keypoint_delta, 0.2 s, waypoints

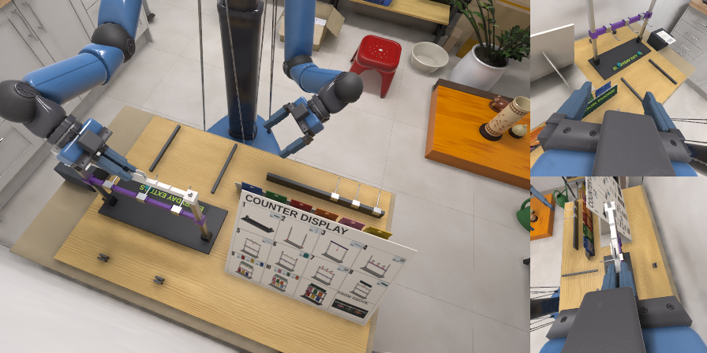R -270 578 317, 68 69 -25, -34 0 -94, 9. L 65 651 473, -76 56 -33, -40 0 92, 94. Base. Camera 1763, 5 88 48, 100 -5 0

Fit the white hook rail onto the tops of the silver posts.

R500501500496501493501501510 L499500500503499496500500504 B500501500
